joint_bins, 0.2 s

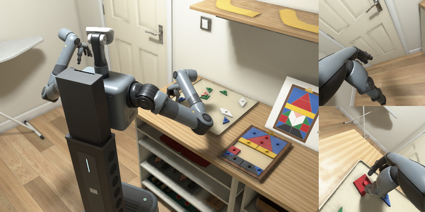R joints 14 59 -14 127 84 -76 -30, 465 -188 52, -1 -1 -100, 26 96 -1, 14, tips 17 25 124, 25 68 125, 6 43 74, -13 40 66. L joints 8 49 31 131 58 -108 16, 451 426 228, 0 0 -100, -100 0 0, 96, tips 17 13 122, 29 -106 123, 6 -107 125, -18 -107 121. Torso joints 574. Base. Camera -999 -796 1105, 74 36 -57, 42 -91 -3

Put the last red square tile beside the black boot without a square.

129 127 127 127 127 128 128 37 128 128 128 128 128 128 128 128 128 128 128 128 128 128 128 127 128 128 128 255 128 128 128 128 128 128 128 128 128 128 128 128 128 128 128 128
